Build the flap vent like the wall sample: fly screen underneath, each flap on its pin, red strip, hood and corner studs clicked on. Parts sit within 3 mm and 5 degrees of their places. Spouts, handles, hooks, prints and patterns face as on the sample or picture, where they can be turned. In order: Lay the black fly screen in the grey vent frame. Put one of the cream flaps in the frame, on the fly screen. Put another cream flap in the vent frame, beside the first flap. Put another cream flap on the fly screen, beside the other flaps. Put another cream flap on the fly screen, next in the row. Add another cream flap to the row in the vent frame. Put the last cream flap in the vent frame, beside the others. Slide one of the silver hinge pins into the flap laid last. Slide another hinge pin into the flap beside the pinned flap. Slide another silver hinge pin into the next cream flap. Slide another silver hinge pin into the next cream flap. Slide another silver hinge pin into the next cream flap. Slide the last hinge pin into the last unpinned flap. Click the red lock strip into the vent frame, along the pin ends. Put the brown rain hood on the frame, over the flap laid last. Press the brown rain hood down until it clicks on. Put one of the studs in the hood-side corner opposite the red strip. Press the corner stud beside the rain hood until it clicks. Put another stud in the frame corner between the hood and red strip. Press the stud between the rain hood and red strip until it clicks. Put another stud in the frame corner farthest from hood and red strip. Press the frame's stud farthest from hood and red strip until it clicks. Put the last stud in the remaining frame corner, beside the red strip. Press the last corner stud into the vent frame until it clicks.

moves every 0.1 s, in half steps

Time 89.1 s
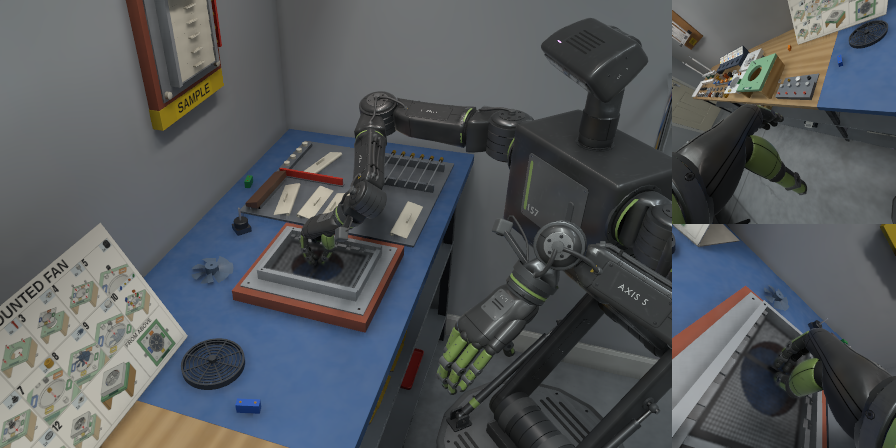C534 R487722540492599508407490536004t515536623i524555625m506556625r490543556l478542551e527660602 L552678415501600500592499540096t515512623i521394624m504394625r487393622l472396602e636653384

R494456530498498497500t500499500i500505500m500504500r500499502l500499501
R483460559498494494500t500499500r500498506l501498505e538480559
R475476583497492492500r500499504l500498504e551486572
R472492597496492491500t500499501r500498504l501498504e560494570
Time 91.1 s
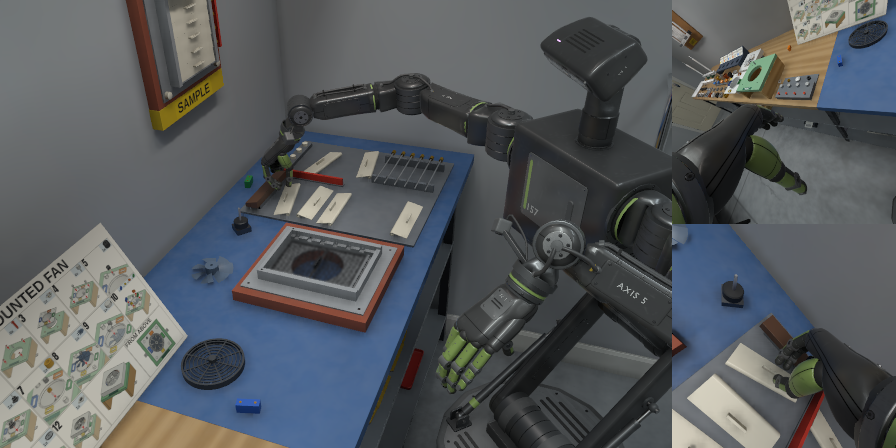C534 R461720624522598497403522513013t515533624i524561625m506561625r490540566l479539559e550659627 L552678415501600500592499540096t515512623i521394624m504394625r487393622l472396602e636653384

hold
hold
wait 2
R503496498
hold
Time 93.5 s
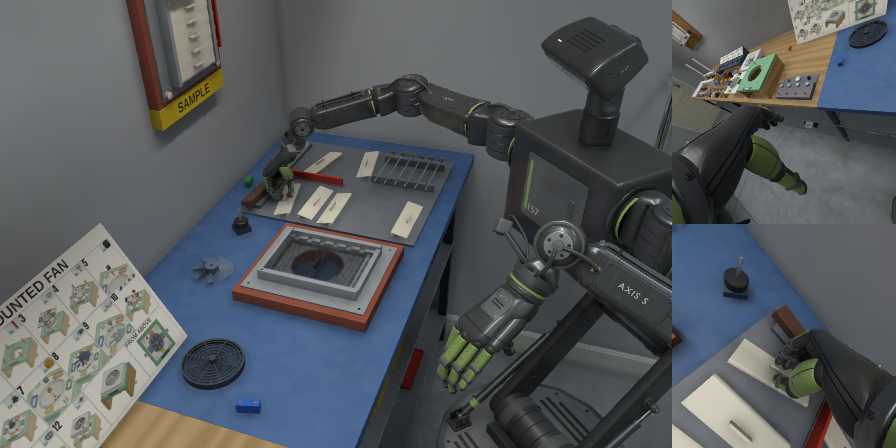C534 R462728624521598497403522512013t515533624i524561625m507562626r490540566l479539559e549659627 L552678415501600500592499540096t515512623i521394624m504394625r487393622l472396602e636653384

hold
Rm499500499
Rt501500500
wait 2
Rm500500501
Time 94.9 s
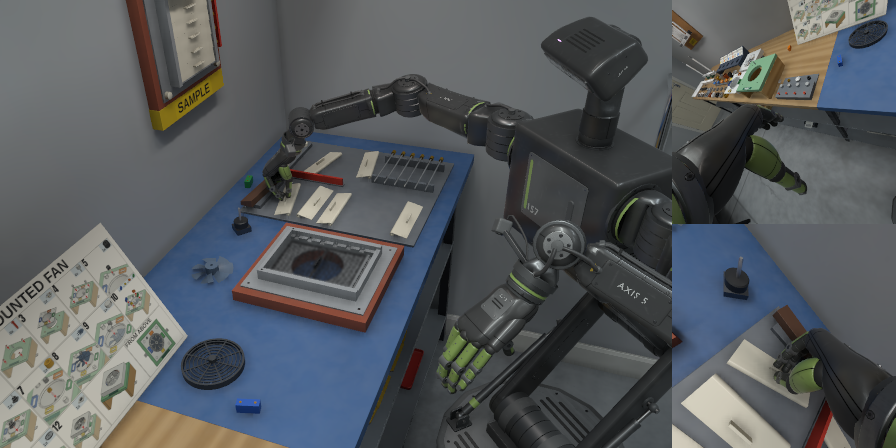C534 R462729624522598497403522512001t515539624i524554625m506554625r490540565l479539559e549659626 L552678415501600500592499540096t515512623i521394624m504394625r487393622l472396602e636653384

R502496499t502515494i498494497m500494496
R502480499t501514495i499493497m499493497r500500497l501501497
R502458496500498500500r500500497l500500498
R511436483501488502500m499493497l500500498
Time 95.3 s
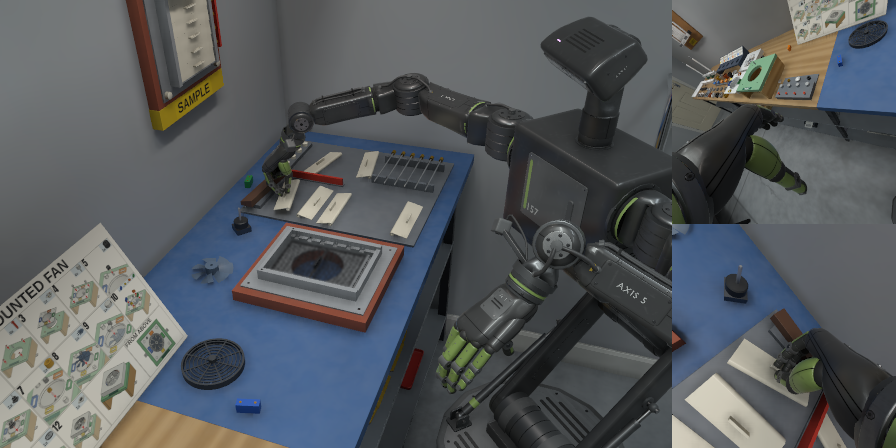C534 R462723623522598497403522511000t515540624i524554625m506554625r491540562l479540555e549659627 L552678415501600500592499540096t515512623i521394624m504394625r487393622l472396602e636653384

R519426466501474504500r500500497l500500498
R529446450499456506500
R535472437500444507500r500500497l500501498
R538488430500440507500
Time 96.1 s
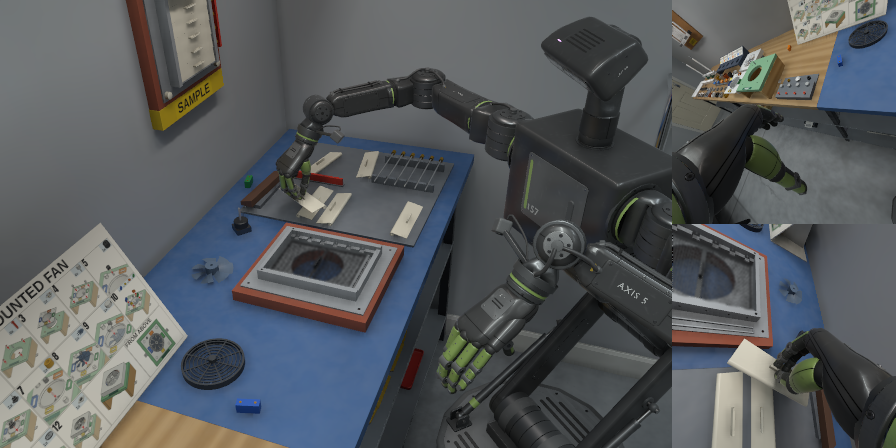C534 R476712597508599509424512436000t515540624i524554625m506554625r490541557l478541551e560658633 L552678415501600500592499540096t515512623i521394624m504394625r487393622l472396602e636653384

R539492432496440505500r500501499
R537490433494440506500
R537490433494440506500
R539492432493440504500r500502499
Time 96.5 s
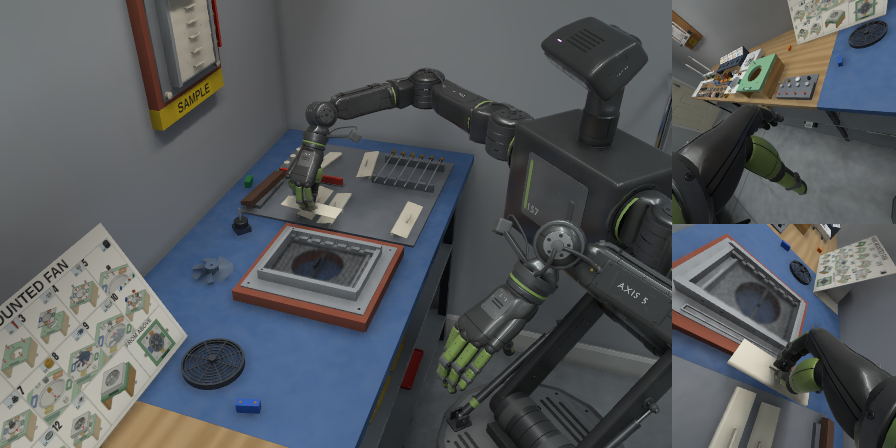C534 R484711582499600508459507409000t515540624i524554625m506554625r490541556l478541551e559658633 L552678415501600500592499540096t515512623i521394624m504394625r487393622l472396602e636653384

R538492434494440502500
R537490435494440502500
R537492433492438503500
R537492433491440501500e464494478 Le501500502
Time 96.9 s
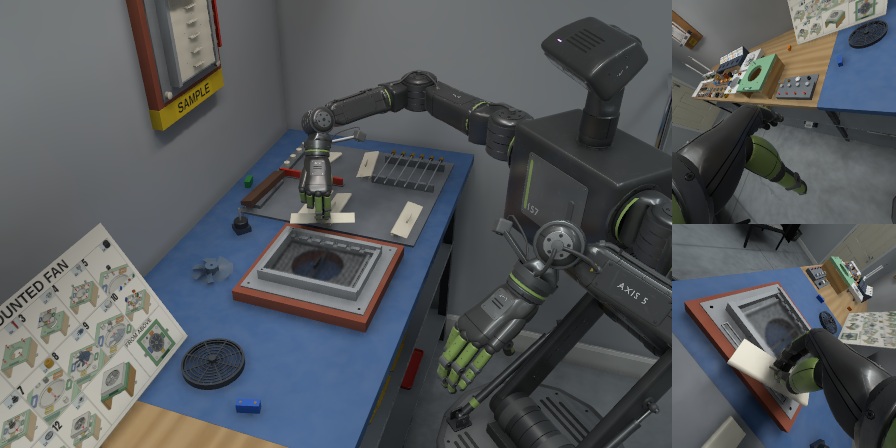C534 R492710568495600501504501400000t515540624i524554625m506554625r490543556l478541551e554658630 L552678415501600500592499540096t515512623i521394624m504394625r487393622l472396602e636653384

R536490434493440500500e460494471
R536490434493440500500e457496466
R538492434492440498500e454498463
R537490435493440497500e450496456
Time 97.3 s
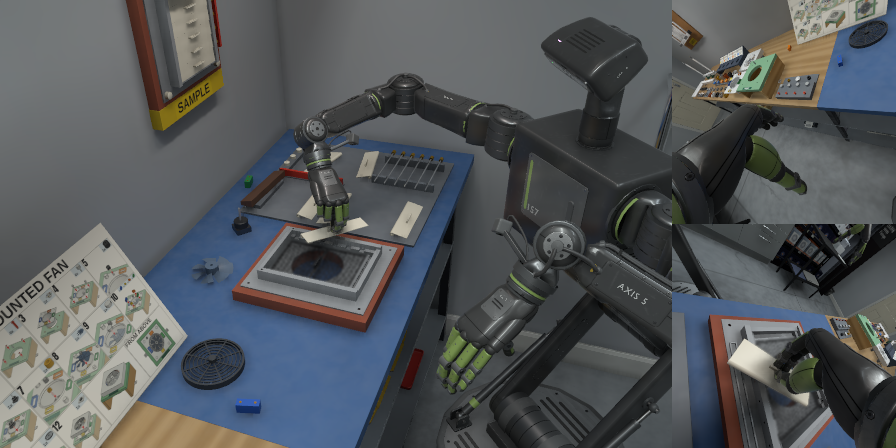C534 R499708553497600494548496413000t515540624i524554625m506554625r490543556l478541551e545657623 L552678415501600500592499540096t515512623i521394624m504394625r487393622l472396602e636653384

R536492434493440497500e447494448
R536492434493440497500
R536492434495440496500
R535498437494444494500
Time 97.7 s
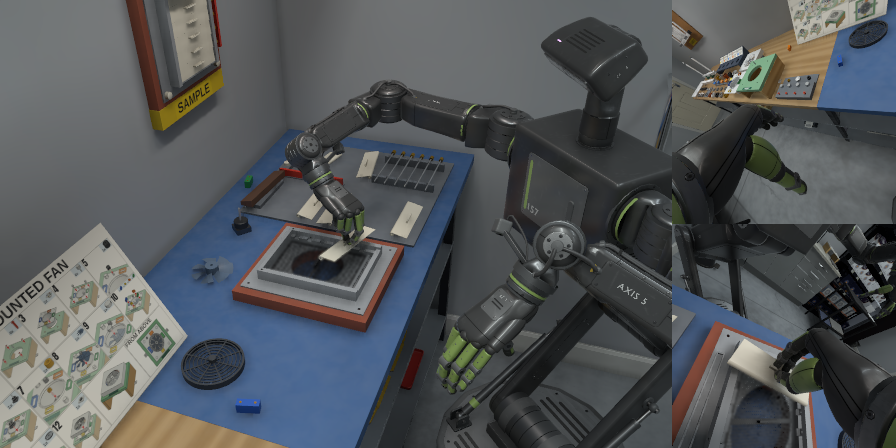C534 R507707538503599489582491443000t515540624i524554625m506554625r490543556l478541551e533656611 L552678415501600500592499540096t515512623i521394624m504394625r487393622l472396602e636653384

R531504442494450494500
R523516459496462498500
R514522477499478498500
R508516490499490498500
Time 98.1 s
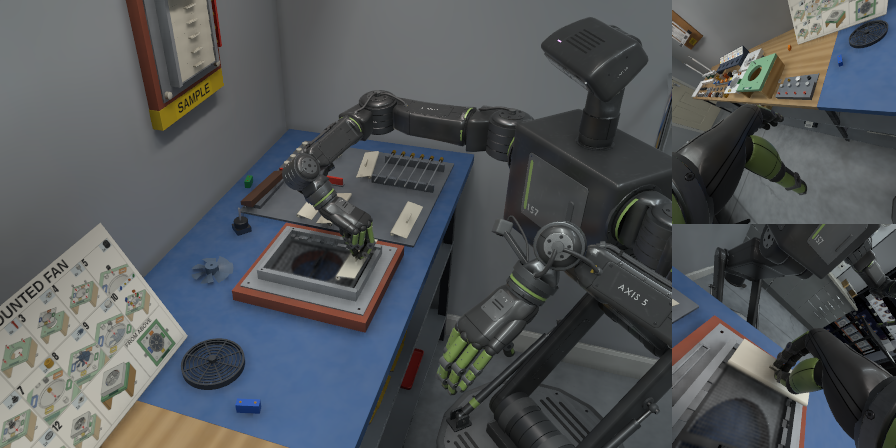C534 R511711530509599489593488465000t515540624i524554625m506554625r490543556l478541551e526658600 L552678415501600500592499540096t515512623i521394624m504394625r487393622l472396602e636653384

hold
hold
hold
hold
Rt502513496m500492496
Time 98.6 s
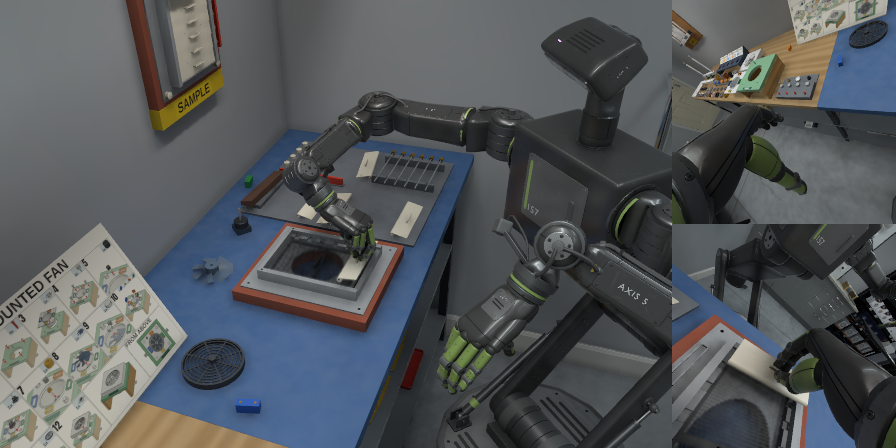C534 R511711530509599488593487465000t515540624i524554625m506554625r490543556l478541551e526659600 L552678415501600500592499540096t515512623i521394624m504394625r487393622l472396602e636653384

R499498503
hold
hold
hold
R502504503502500506500
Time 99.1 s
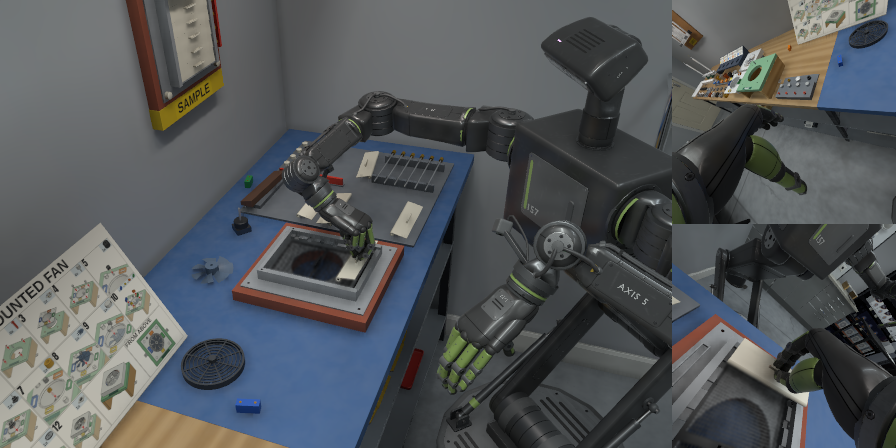C534 R511711530509599488593488465000t515540624i524554625m507554625r490543556l478541551e526659600 L552678415501600500592499540096t515512623i521394624m504394625r487393622l472396602e636653384

R503508505503500512500e505492511
R504508507e504492509
R505508504
R503506505
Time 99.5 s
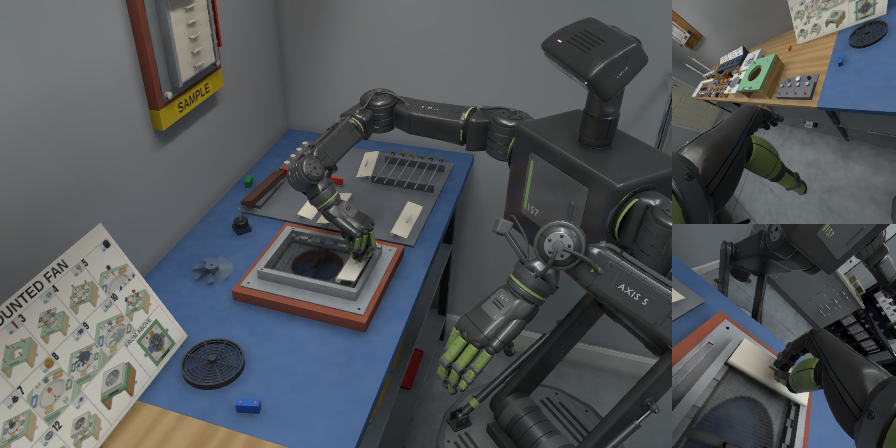C534 R511713531504599490593493465000t515540624i524554625m507554625r490543556l478541551e527658601 L552678415501600500592499540096t515512623i521394624m504394625r487393622l472396602e636653384

R503504505
R503506505
R504508502503500501500
R503508501506500498500
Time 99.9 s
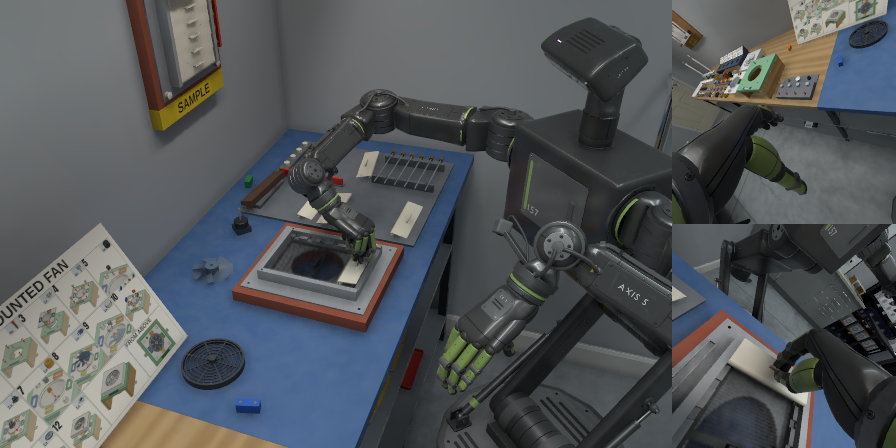C534 R512715532503599490593493465000t515539624i524554625m507554625r490543556l478541551e527658601 L552678415501600500592499540096t515512623i521394624m504394625r487393622l472396602e636653384

R500510500508500497500
R500510500506500498500t502514495i498495499
R502508499506500501500
R502506499506500501500
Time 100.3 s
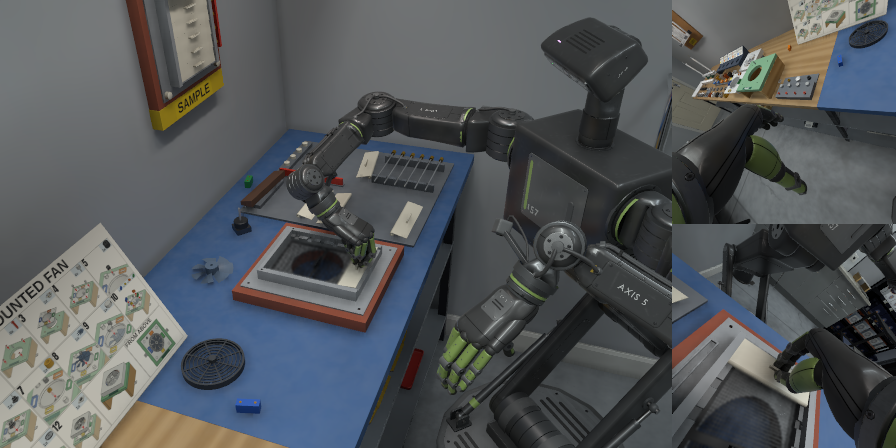C534 R511717532504600495593494465000t515540624i524554626m507554625r490543556l478541551e526659599 L552678415501600500592499540096t515512623i521394624m504394625r487393622l472396602e636653384

R502504499
R500500500501500502500
hold
hold
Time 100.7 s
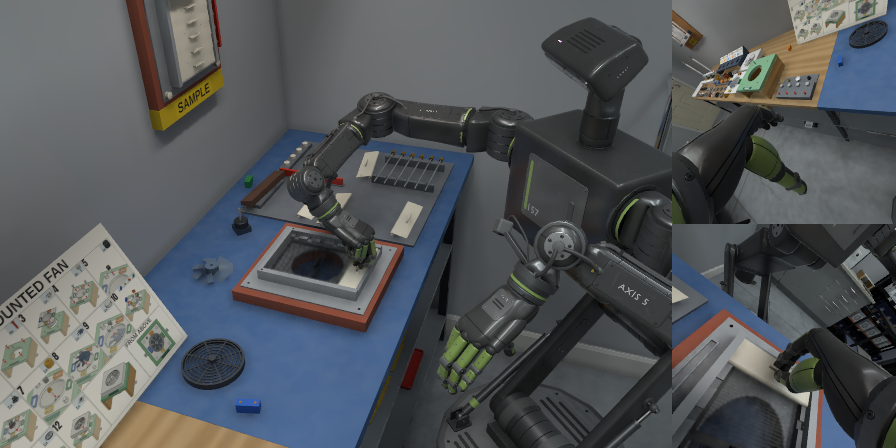C534 R511718531504600497593495465000t515540624i523555626m507555625r490543556l478541551e525659598 L552678415501600500592499540096t515512623i521394624m504394625r487393622l472396602e636653384

hold
Rt501507498i499497499m499496498
Rt500499500i500499500m500499500
Rt500498500i500502500m500502500
R501496502t500496500i500504500m500504500
R501482502t500493500i500507499m500506499r500499502l500499501
R502466506500504500500t500495500r500497503l500498505
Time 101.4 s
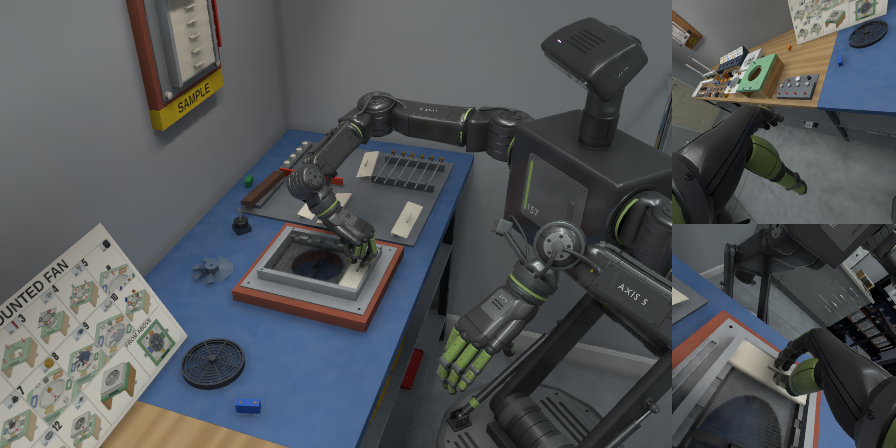C534 R511716531504600497593495464011t515534624i523560626m507560625r490542557l478541551e526659599 L552678415501600500592499540096t515512623i521394624m504394625r487393622l472396602e636653384

R498460530501520502500i500503500m500503500r500498506l500499504
R494464557501538502500r500499504l500499503
R491478578502550503500i500499500m499500500l501499504e553490578
R488494587502556503500r500500502l501499504e566492583
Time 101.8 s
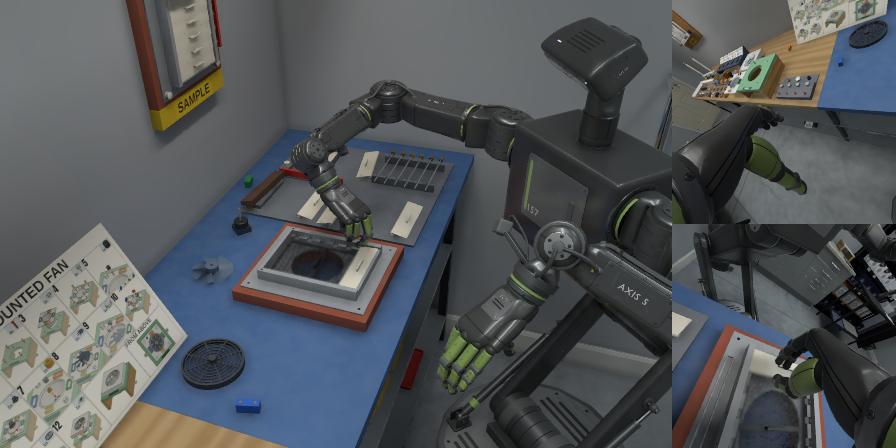C534 R509710544501600498579498438014t515533624i524562626m506561625r490540562l478539557e533656611 L552678415501600500592499540096t515512623i521394624m504394625r487393622l472396602e636653384

R486502588502558503500
R488502587504560502500r500500502
R488500587504560502500r500500502l500500501
R488502587504558502500r500500502
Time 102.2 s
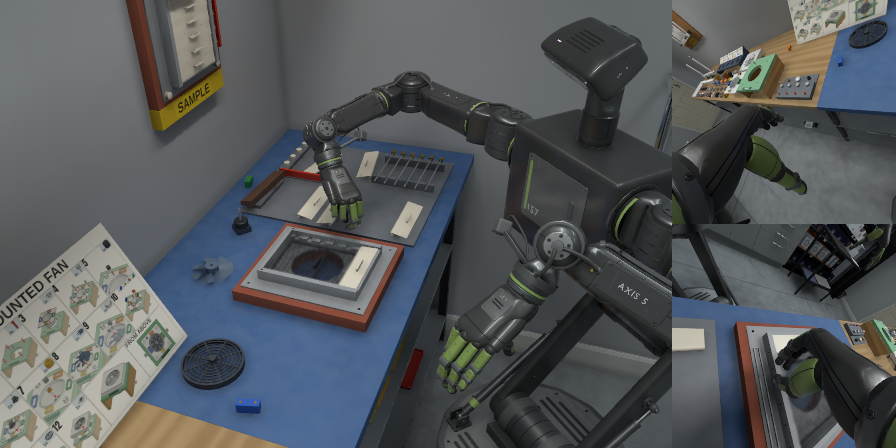C534 R506711564498600500544501410013t515533624i524561625m506561625r490540564l479539559e549657627 L552678415501600500592499540096t515512623i521394624m504394625r487393622l472396602e636653384

R486502588506558501500r500500502
R485500586506560501500
R485500586506560501500
R488502587506558501500
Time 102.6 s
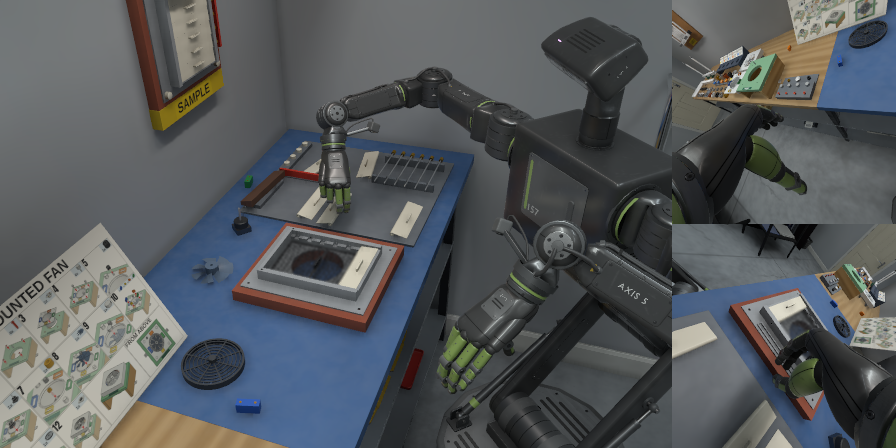C534 R502711583499600504500504400013t515533624i524561625m506561625r490540566l479539559e565658636 L552678415501600500592499540096t515512623i521394624m504394625r487393622l472396602e636653384

R486502588506558501500
R485500586506558498500e552508514
R485500586506560498500
R484502585504560499500
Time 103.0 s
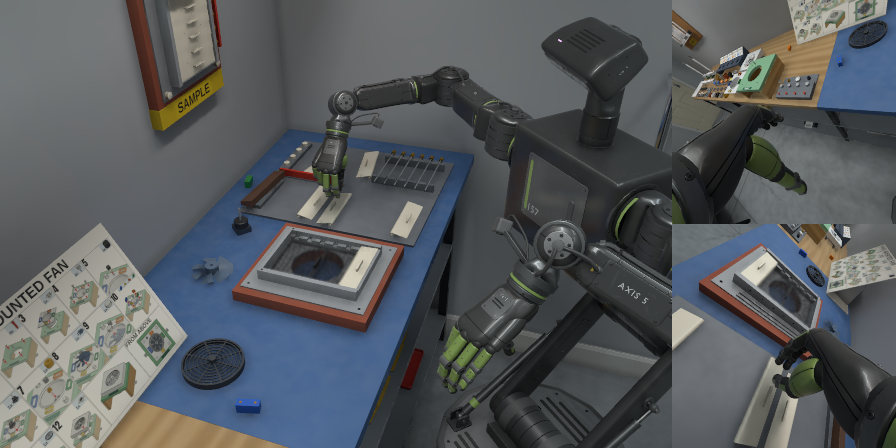C534 R498712603503600507456508411013t515533624i524561625m506561625r490540566l479539559e576660640 L552678415501600500592499540096t515512623i521394624m504394625r487393622l472396602e636653384

R485502586503558498500
R485500586505558497500
R485500586505558497500
R485502586505558497500
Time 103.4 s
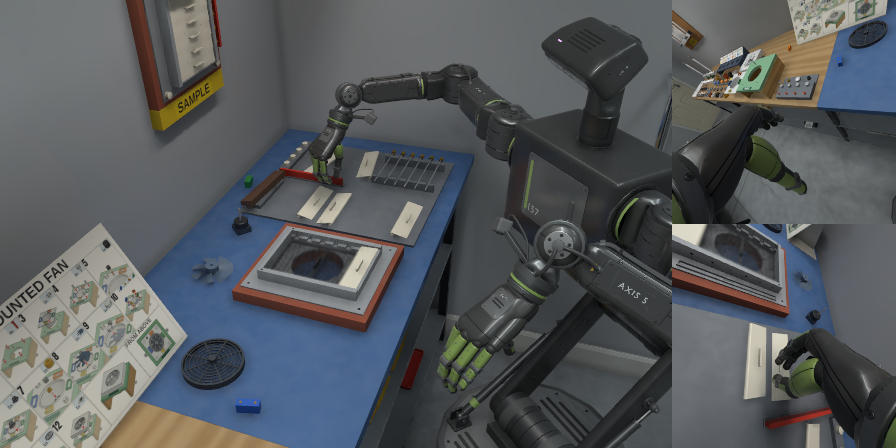C534 R495713622509599507422511438013t515533624i524561625m506561625r490540566l479539559e582659641 L552678415501600500592499540096t515512623i521394624m504394625r487393622l472396602e636653384

R485502586503560498500e507502500
R485502586502560496500e503502501
R483500587502558496500e494498499
R483500587502558496500e486496497
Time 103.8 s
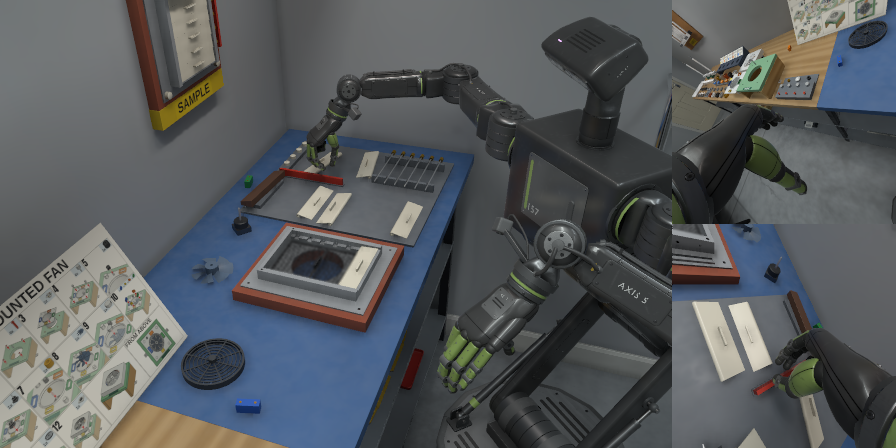C534 R491714642515599503403515479013t515533624i524561625m506561625r490540566l479539559e582659641 L552678415501600500592499540096t515512623i521394624m504394625r487393622l472396602e636653384

R485500586501560494500
R485500586501560494500
R485502586501558494500
R485502586501558494500
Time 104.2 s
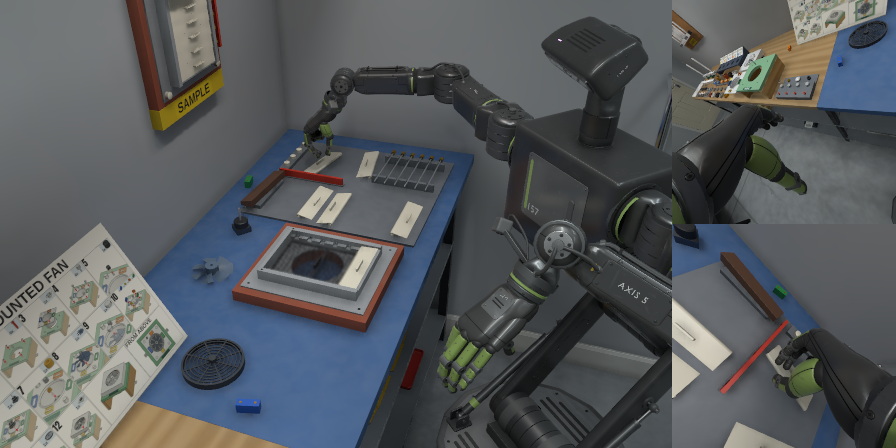C534 R488715661519598494405519523013t515533624i524561625m506561625r490540566l479539559e576658640 L552678415501600500592499540096t515512623i521394624m504394625r487393622l472396602e636653384

R487506583501556497500
R488514573501550497500
R491522551501536497500
R494524530502520499500
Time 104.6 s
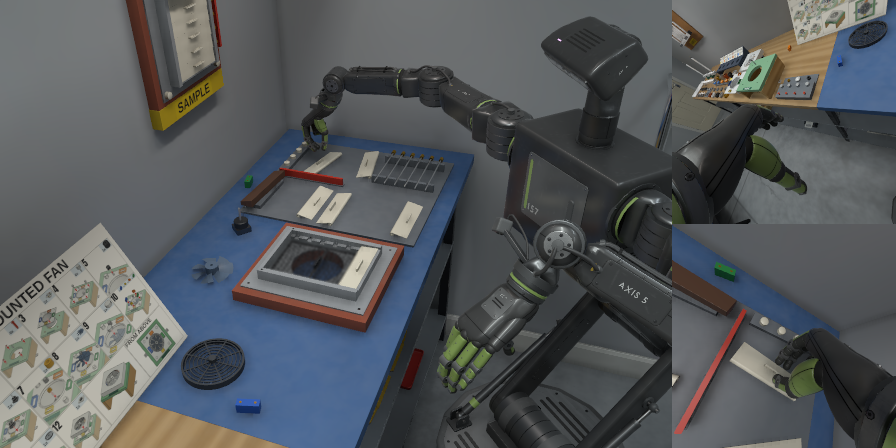C534 R485719675518598488418522552013t515533624i524561625m506561625r490540566l479539559e566658636 L552678415501600500592499540096t515512623i521394624m504394625r487393622l472396602e636653384

R499514513502508499500
R501502502
hold
hold
hold
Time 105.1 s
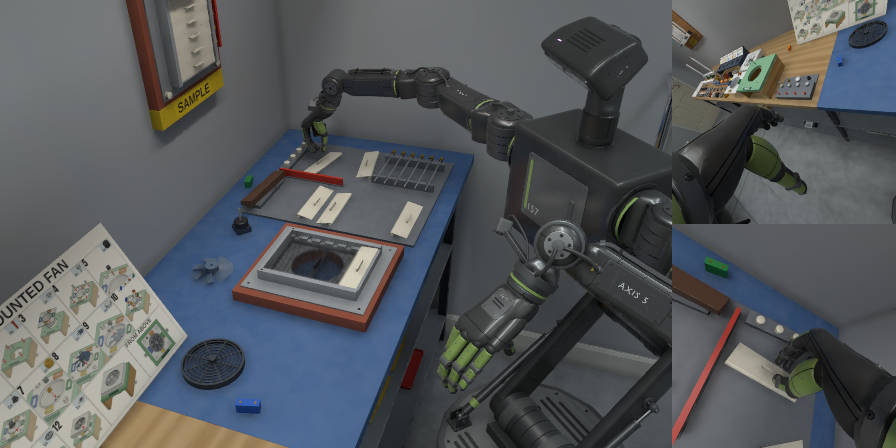C534 R485720676518598488419522554013t515533624i524561625m506561625r490540566l479539559e564658635 L552678415501600500592499540096t515512623i521394624m504394625r487393622l472396602e636653384

hold
R501498497
R501498494
hold
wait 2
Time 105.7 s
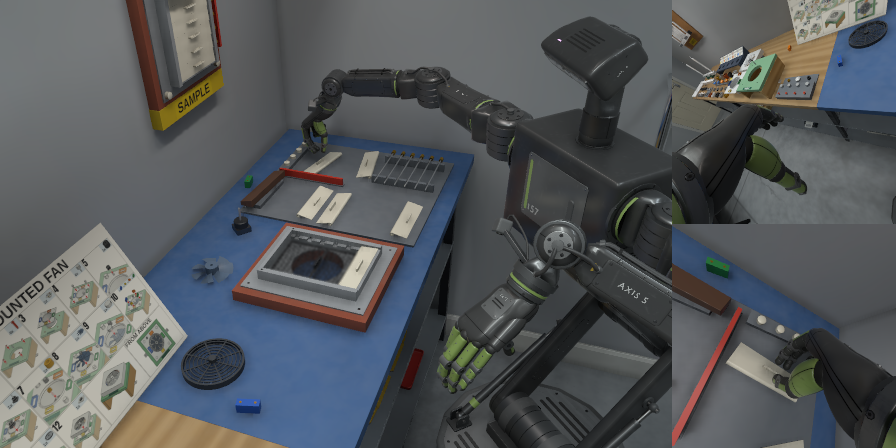C534 R485720675518598488419522554013t515533624i524561625m506561625r490540566l479539559e564658635 L552678415501600500592499540096t515512623i521394624m504394625r487393622l472396602e636653384

R500510500
R499522498
R499528498
R500528500
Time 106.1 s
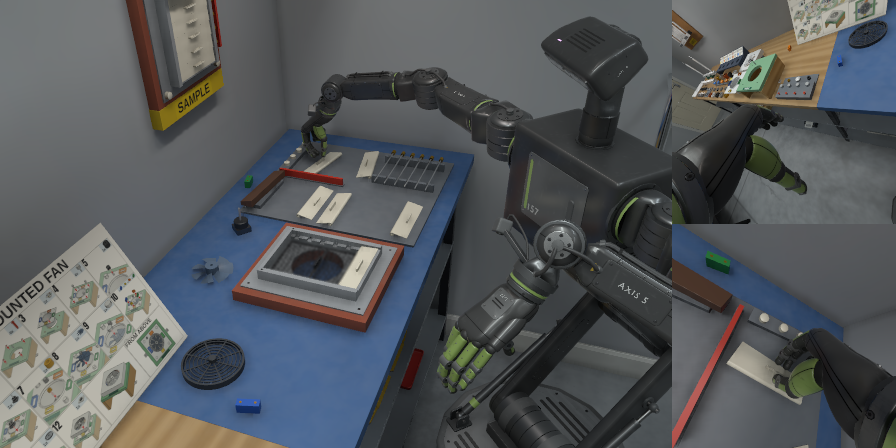C534 R485725675518598488419522554013t515533624i524561625m506561625r490540566l479539559e563658635 L552678415501600500592499540096t515512623i521394624m504394625r487393622l472396602e636653384

R502520499
R502512496
R502506496
R503502498
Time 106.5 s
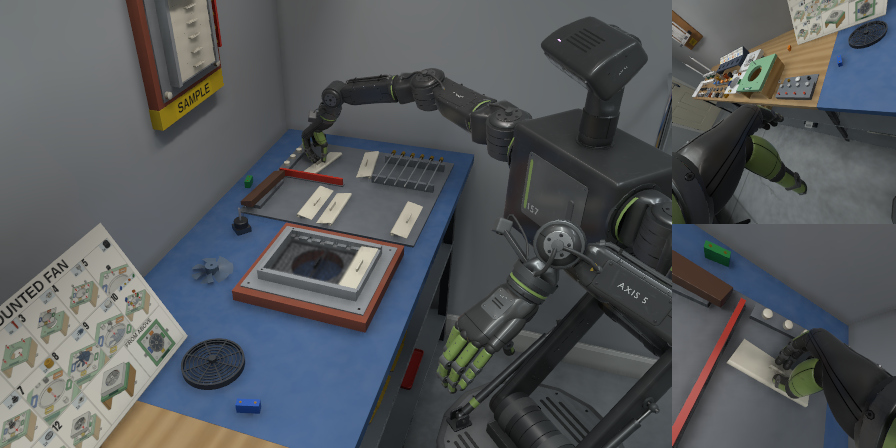C534 R485729675518598488419522554013t515533624i524561625m506561625r490540566l479539559e562659634 L552678415501600500592499540096t515512623i521394624m504394625r487393622l472396602e636653384

hold
R502500499
hold
hold
Rt500505500i500495500m500495500
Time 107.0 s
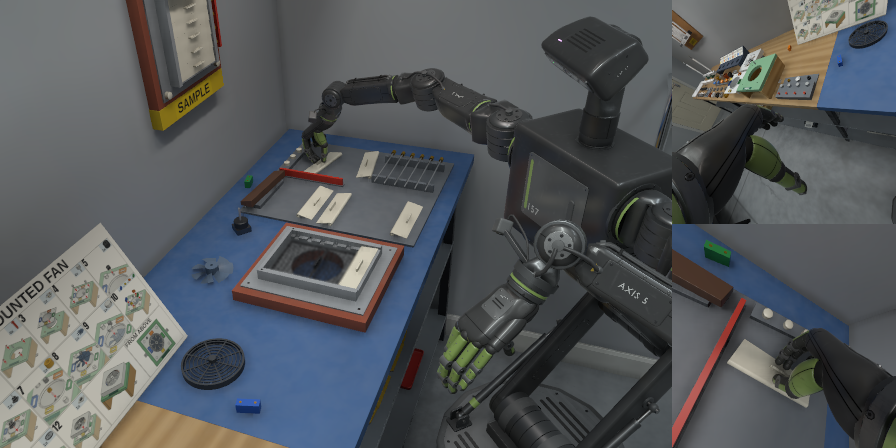C534 R485729675518598488419522554013t515533624i524561625m506561625r490540566l479539559e562659634 L552678415501600500592499540096t515512623i521394624m504394625r487393622l472396602e636653384

hold
Ri500494500m500495500
Rt500506500i500494500m500495500
R502500499t500505500i500494500m500495500
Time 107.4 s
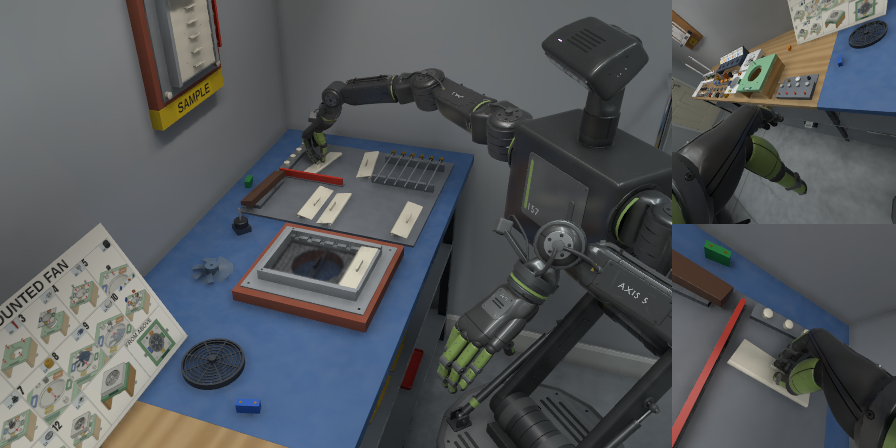C534 R485729675518598488419522554003t515537625i524555626m506555625r490540566l479539559e562659634 L552678415501600500592499540096t515512623i521394624m504394625r487393622l472396602e636653384

Rt500506500i500499500m500495500
Rt500505498i499497499m500499499
Rt501510495i498495497m500497497r500500498l500501498
R502500499500500500500t502515494i498492497m499494496r500500497l501500497
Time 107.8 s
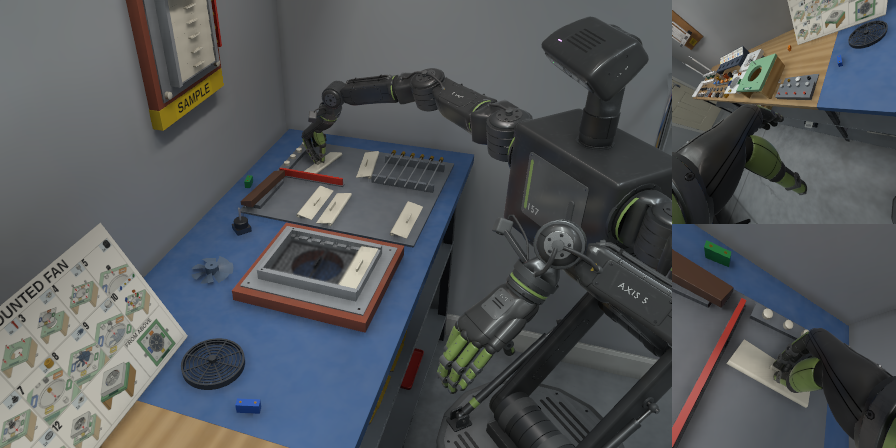C534 R485729675518598488419522554000t515538625i524554626m506554625r490540565l478539559e562659634 L552678415501600500592499540096t515512623i521394624m504394625r487393622l472396602e636653384

R502500499i498492497l501501497
R502496499r500500497l501501497
R503482498r500500497
R502462492500496500500m500495497l500500498
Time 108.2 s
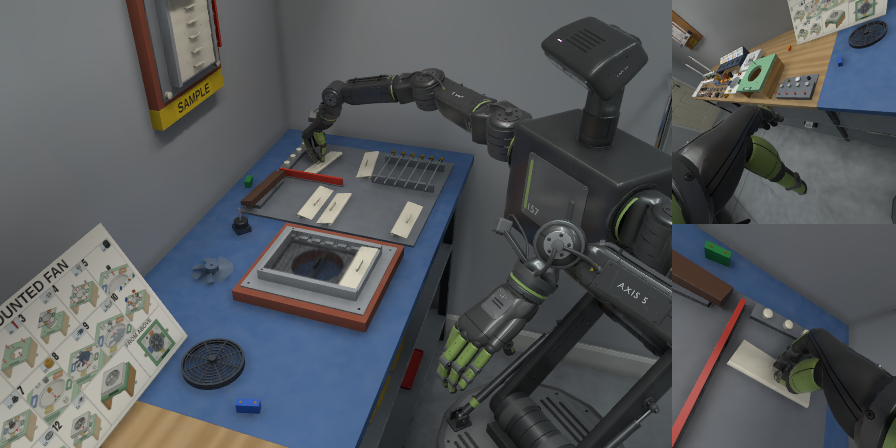C534 R485728675518598488419522554000t515539624i523553626m505553625r490540561l479540555e562659635 L552678415501600500592499540096t515512623i521394624m504394625r487393622l472396602e636653384

R504446469499482503500r500500497l500500498
R508442447502466503500
R512456427503452505500t501514495r500501497l500501498
R512478416503444505500e550502518
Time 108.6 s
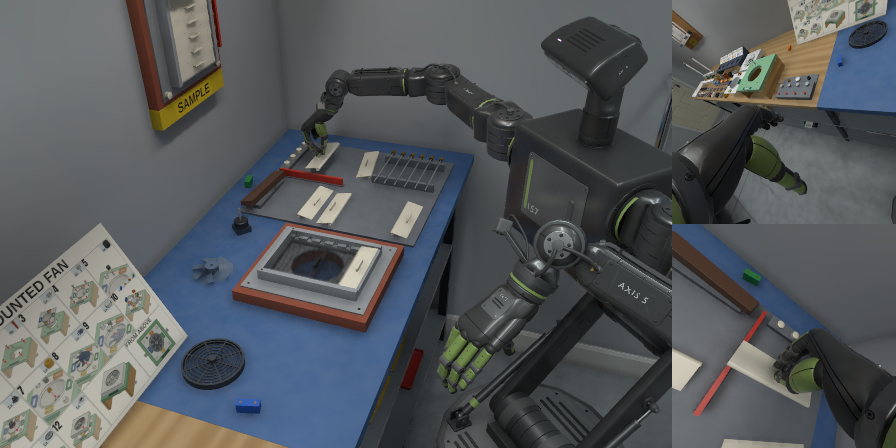C534 R487717665518598494408519534000t515539624i523553626m506554625r491541558l479540553e572657639 L552678415501600500592499540096t515512623i521394624m504394625r487393622l472396602e636653384

R510488410502440506500e542506513
R512492409501440504500r499501499l500501499e533504510
R512492409499440506500e525502505
R512492409499440506500e518504502
